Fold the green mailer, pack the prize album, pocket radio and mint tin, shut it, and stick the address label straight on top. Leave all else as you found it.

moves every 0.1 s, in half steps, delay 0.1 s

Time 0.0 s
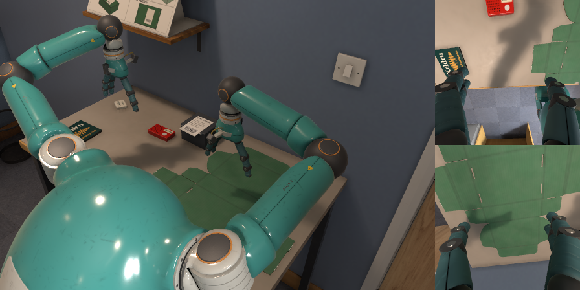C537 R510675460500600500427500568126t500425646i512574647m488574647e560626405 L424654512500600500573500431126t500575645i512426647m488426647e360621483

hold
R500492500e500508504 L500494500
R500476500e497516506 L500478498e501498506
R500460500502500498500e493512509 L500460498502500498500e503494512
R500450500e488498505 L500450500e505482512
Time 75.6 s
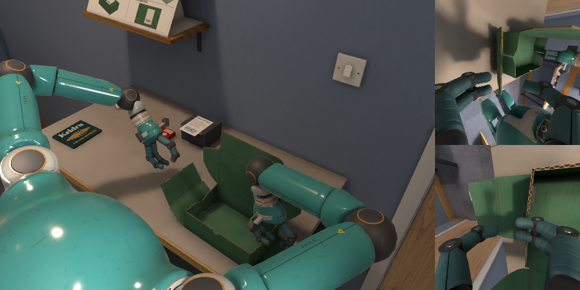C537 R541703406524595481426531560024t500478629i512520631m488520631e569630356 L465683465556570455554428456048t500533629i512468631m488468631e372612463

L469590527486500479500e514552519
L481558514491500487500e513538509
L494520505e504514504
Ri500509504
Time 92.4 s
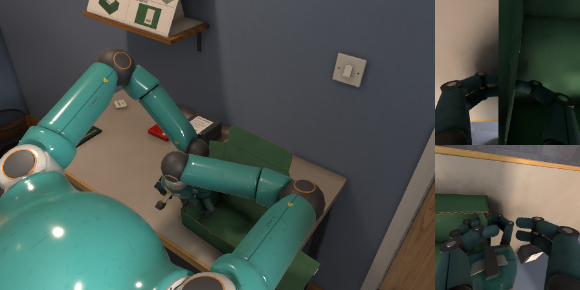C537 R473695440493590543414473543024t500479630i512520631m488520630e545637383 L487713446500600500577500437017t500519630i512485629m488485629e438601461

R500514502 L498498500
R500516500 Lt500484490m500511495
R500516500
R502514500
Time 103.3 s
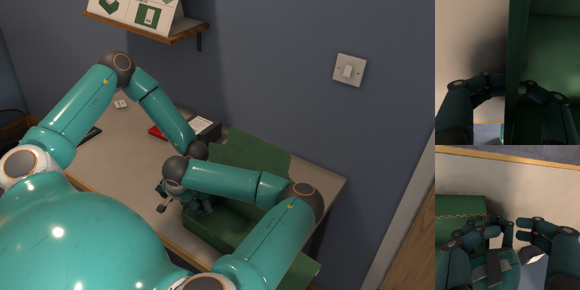C537 R473698440493590544414473543022t500481628i512520631m488520630e545639383 L487714445500600500577500436004t500512629i512491629m488491629e438602461

R504512500t500495503 L500500500
R504516500
R506520499t500494503 L500502500
R506524501t500493504 L500504500
R508526501 L500506500
R508530501t500491506
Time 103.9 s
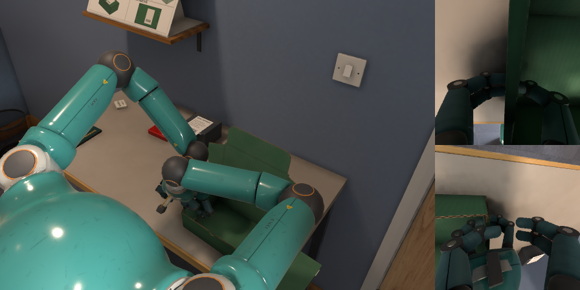C537 R474698440494590544414473543021t500482627i512520631m488520630e545639383 L487714445500600500577500436004t500512629i512491629m488491629e438602461

L500506500
Rt500489507
Rt500488508
Rt500487509
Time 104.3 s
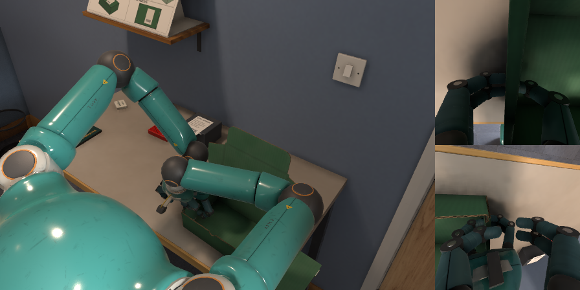C537 R474699440495590544414474543020t500483626i512520631m488520630e544639383 L487714445500600500577500436004t500512629i512491629m488491629e438602461

Rt500486509 Lt500487491i500509497m500509496
L500508500t500489493i500507498m500507497
Rt500485509 L500510500t500491494i500505499m500505498
Rt500484509 L500512500t500493495i500504499
L500512500t500494496i500503500m500504499
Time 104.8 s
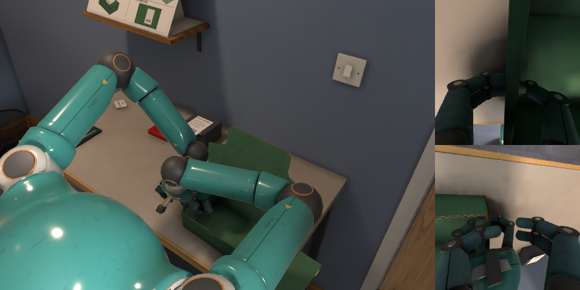C537 R474698440495590543414474543021t500482628i512520631m488520630e544639383 L487715445500600500577500436004t500512629i512491629m488491629e438602461

Rt500484508 L500512500t500495497m500503500
Rt500484508 L500512500i500503500
Rt500484508
Rt500484508 Lt500496499
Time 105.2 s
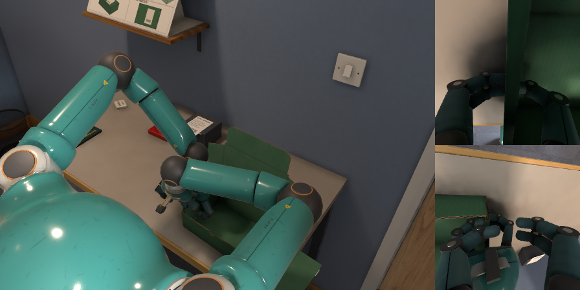C537 R473698440495590543414474543023t500480629i512520631m488520630e544639383 L487715445500600500577500436004t500512628i512490630m488491630e438603461

Rt500484508 Lt500497499
Rt500484507
Rt500484507 Li500503499m500503499
hold
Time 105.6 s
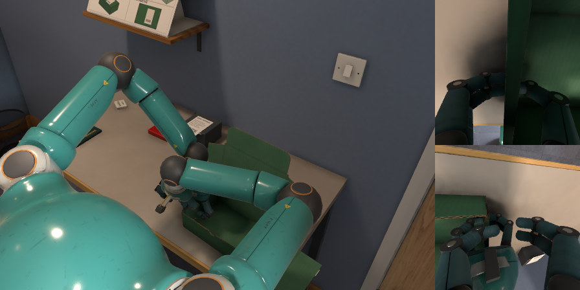C537 R473698440495590543414474543023t500480630i512520631m488520630e544639383 L487715445500600500577500436005t500512628i512490630m488490630e438603461

R512532501
R512536501t500483507
R514538501
hold
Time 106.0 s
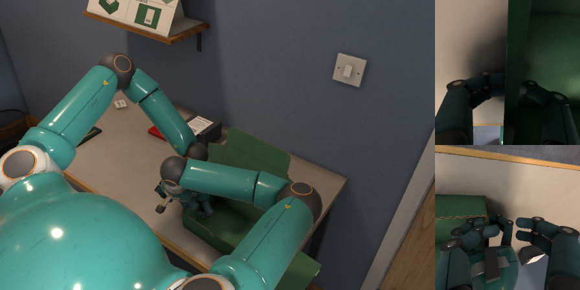C537 R473698440495590544414474543023t500480629i512520631m488520630e544639383 L487715445500600500577500436005t500512628i512490630m488490630e438603461

hold
hold
R512524499
R510512499t500482507 L500506502
R508500497 L500504502t500498500
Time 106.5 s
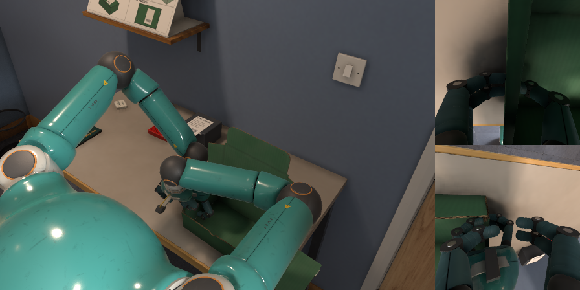C537 R473698440495590543414475543024t500479630i512520631m488520630e544639383 L487715445500600500577500436005t500512628i512490630m488491629e438603461

R506492497
R506494497t500490503 L500504500
R504498500t500495501 L496504502
Rt500499500
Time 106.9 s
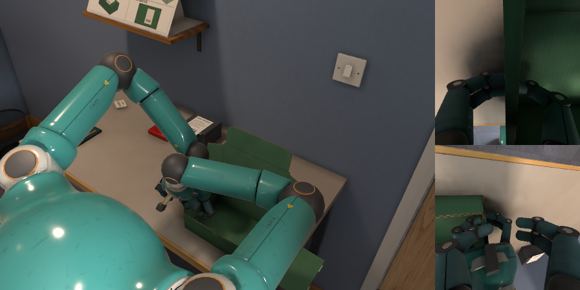C537 R474696440494590543414473543035t500468635i512520631m488520630e545638383 L487715445500600500577500436005t500513628i512490630m488491630e439603461

Rt500502499
Rt500505498 Lt500496499
Rt500506498
Rt500508497
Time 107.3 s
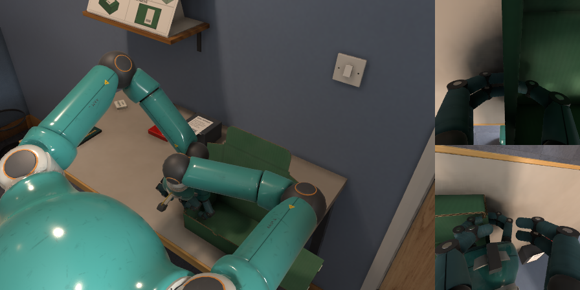C537 R474696440494590543414473543034t500469634i512520631m488520630e545639382 L487715445500600500577500436005t500513628i512490631m488491630e438603461

Rt500507497
R500496498
R498490496 L496502500
R496488496t500501499 Lt500498500i500502499m500501500
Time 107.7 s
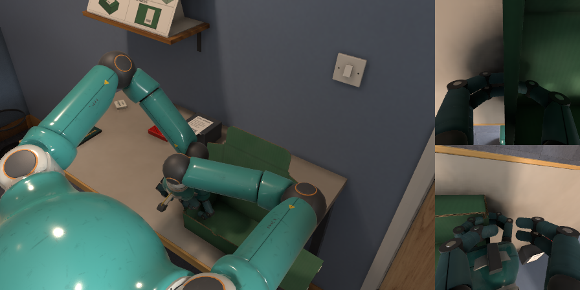C537 R474696439493590544414473543025t500478630i512520631m488520630e546638382 L487715445500600500577500436005t500513628i512490631m488491630e438603461

R496492496 L498502502t500500499i500501500m500501500
R498496496 Lt500502500i500499500m500499500
R498496498 L500502500t500503500i500497500m500497500
R498496498 Lt500504500i500496499m500496499
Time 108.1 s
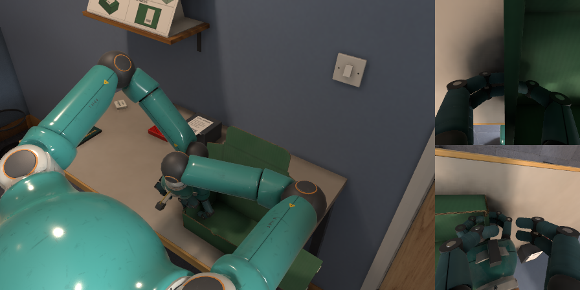C537 R473694439493590544414472543024t500479629i512520631m488520630e545637383 L487715445500600500577500436007t500514628i512490631m488491630e438603461

R498496498 Lt500505501i500493500m500493500
R498498498 Lt500505501m500494500
Lt500504501i500496500
Lt500503501
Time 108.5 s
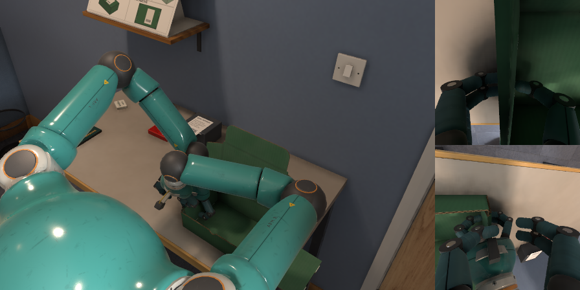C537 R473693438493590544414473543024t500479629i512520631m488520630e545637383 L487715445500600500577500436019t500520629i512484631m488484630e438603461

R500500500
hold
Rt500496500i500504500m500504500 Lt500498500i500503500m500503501
R496500500496502496500t500488501i500512500m500512500 Li500505500m500504500
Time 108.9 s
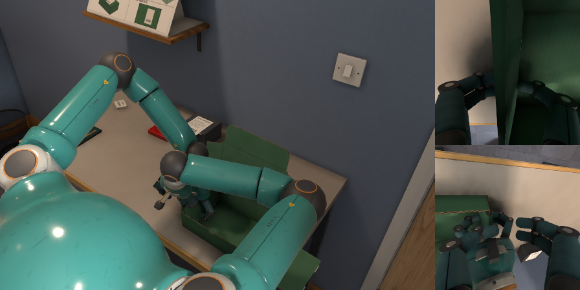C537 R473693438493590544414473543024t500479629i512520631m488520630e545637383 L487715445500600500577500436024t500523630i512482631m488483630e438603461

R492498501491502495500t500485507i500520512m500520512 Li500505500m500505500
R490496501489502493500t500481515i500521516m500521516 Lt500496498i500501499m500501499
R490494501489504493500t500485514i500514512 L500500500t500490495i500505497m500505497
R490494501491504493500i500506505m500506505 Lt500485492i500509495m500509495
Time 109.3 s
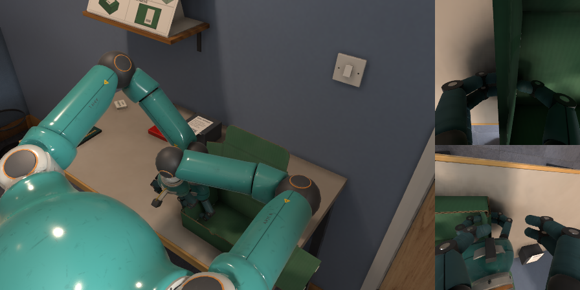C537 R472692438497592539414478546060t500462638i512540642m488540642e542635385 L487715445500600500577500436019t500522630i512485631m488486631e438603461

R490496501491502493500 Lt500486492i500511494m500511494
R490496501489502493500 Lt500489495i500511495m500510496
R490496501489502495500t500500499 Lt500490496m500509497
R494498503494502497500 Li500510496m500510496
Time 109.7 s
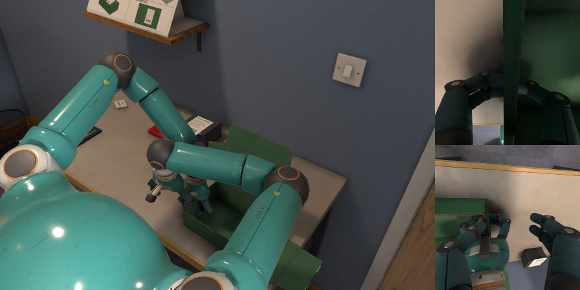C537 R470691438503595532414486549075t500453646i512546647m488546646e536633389 L487715445500600500577500436005t500513626i512490628m488491628e438603461

R498502502 Lt500488494i500511495m500511495
R502504502 Li500512494m500512494
R504504502 Lt500487493
R502504502
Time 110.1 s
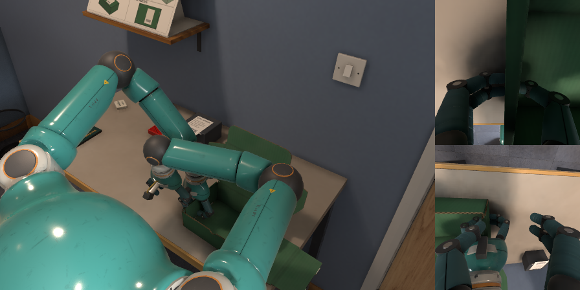C537 R469691439505595530414489550075t500453645i512546647m488546646e534632390 L487715445500600500577500436004t500512628i512491630m488491630e438603461

R502504502
Re498492500
R502502504
R502502504
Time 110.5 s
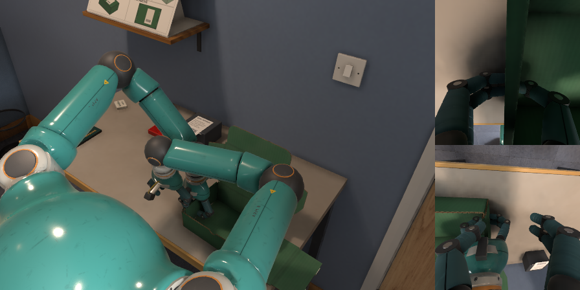C537 R470692439505595530414489550075t500453645i512546647m488546646e535632390 L487715445500600500577500436004t500512628i512491630m488491630e438603461

R502506502
hold
hold
hold
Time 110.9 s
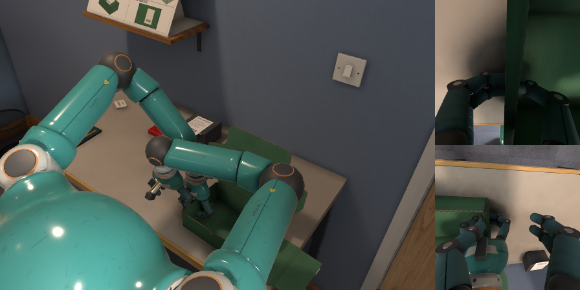C537 R470693440505595530414489550075t500453645i512546647m488546646e535632390 L487715445500600500577500436004t500512628i512491630m488491630e438603461

hold
hold
L500498500
hold
Lt500487493i500513492m500513492
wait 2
R502504500
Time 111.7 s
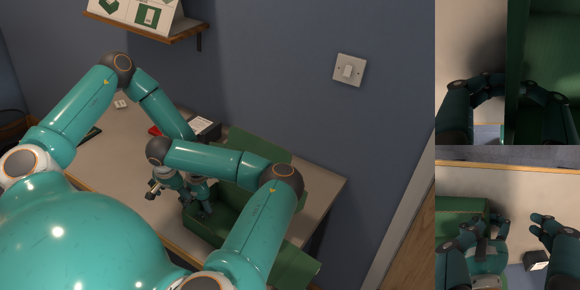C537 R470693440505595530414489550075t500453645i512546647m488546646e535632390 L487715445500600500577500436004t500512628i512491630m488491630e438602461

R504508502
R504510502500498498500
R504510502
R502510502
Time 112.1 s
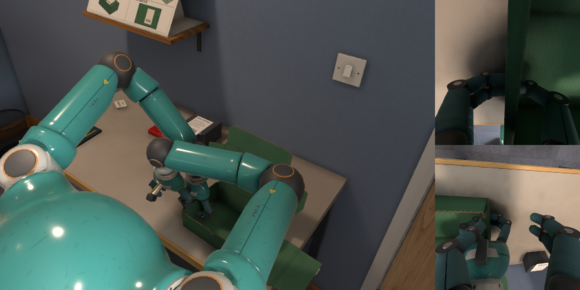C537 R471694440505595530414489549075t500453645i512546647m488546646e535632390 L487715445500600500577500436004t500512629i512491630m488491630e438602461

R502512504t500499500
R502514504
R500516502
R500516502
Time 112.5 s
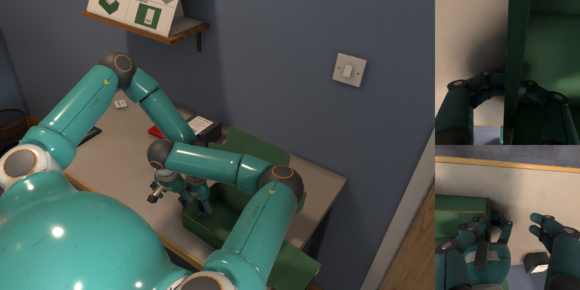C537 R471696440506595529414490550077t500452645i512546647m488546646e535633390 L487715446500600500577500436004t500512629i512491630m488491630e438603461

R500514502
R500508502
Rt500503501
Rt500504501
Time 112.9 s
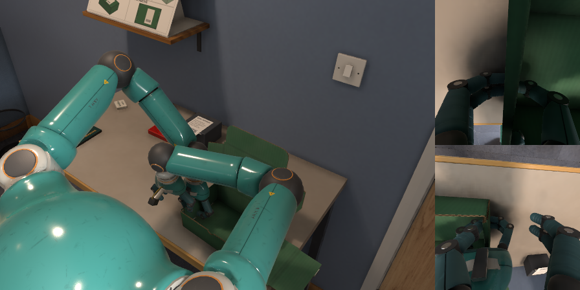C537 R471698441505595529414490549078t500450645i512546647m488546646e535635389 L486715446500600500577500436004t500512629i512491630m488491630e438603461

hold
R498498500t500502500i500496497m500496497
R500482496t500501500i500488488m500489488
R499466492t500508500i500496501m500496501
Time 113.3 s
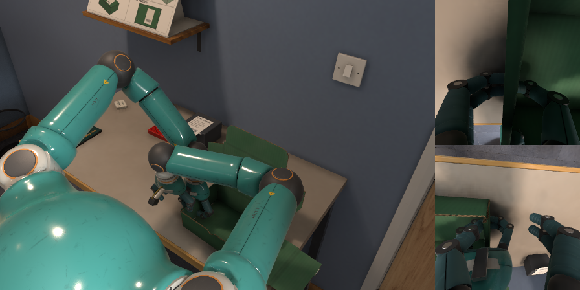C537 R471698440505595529414490549075t500450646i512543645m488543645e535635389 L486715445500600500577500436004t500512629i512491630m488491630e438603461

R499474494502498504500t500519499i500494504m500494504
R502492498505498506500t500522497i500494505m500493505
R504504500507498505500t500519496i500488497m500487497
R502504502509500505500t500509498i500494497m500493496
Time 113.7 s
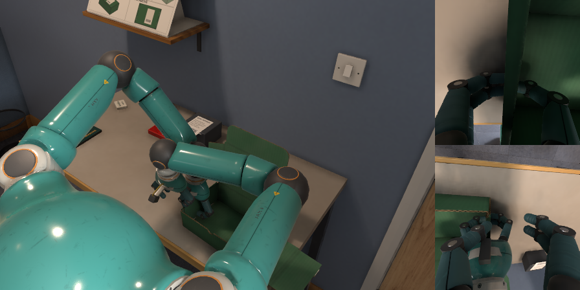C537 R472694439503595532413486548050t500467645i512534646m488534646e537633388 L486715445500600500577500436004t500512629i512491630m488491630e438602461

R502504502509500507500t500500499i500501499m500501498
R502504502507498507500t500494500i500507500m500507500 Lt500488493m500514490
Rt500492500i500507500m500508500
hold
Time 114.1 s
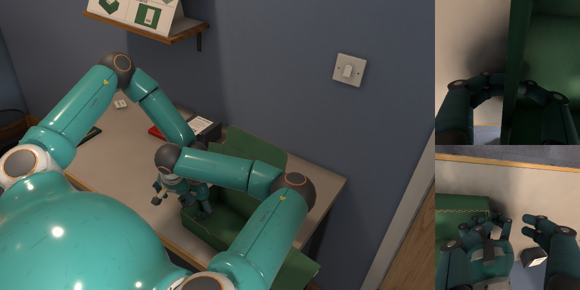C537 R472694439498593536414480547049t500467643i512533643m488533643e540635386 L486715446500600500577500436004t500512629i512491630m488491631e438603462

Rt500497500i500502499
Rt500499500i500500499m500500499
Rt500501500i500499499m500499499
Rt500502499i500498499m500498499
Rt500503499i500498499m500498499
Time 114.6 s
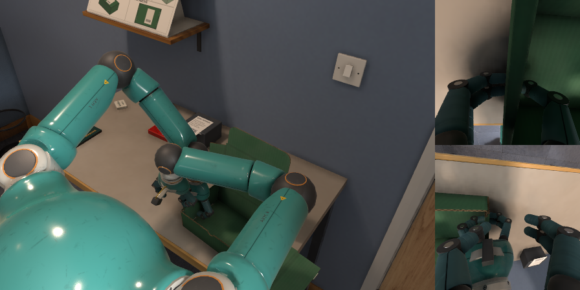C537 R472694440498593536414480547054t500464643i512536642m488535642e541635386 L487715446500600500577500436004t500512629i512491630m488491630e438603461

Rt500503499i500498499m500497499
Rm500498499
Rt500498500i500502500m500502500
Ri500502500m500502500
